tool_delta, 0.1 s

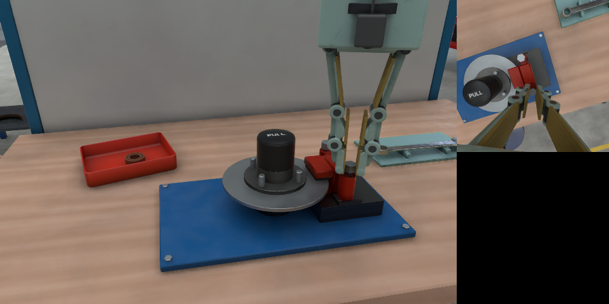R 176 259 500, 0 100 -1, 96 0 -28, 15. Camera 372, -1 44 90, 100 3 0

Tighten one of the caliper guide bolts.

R501499501500501508485
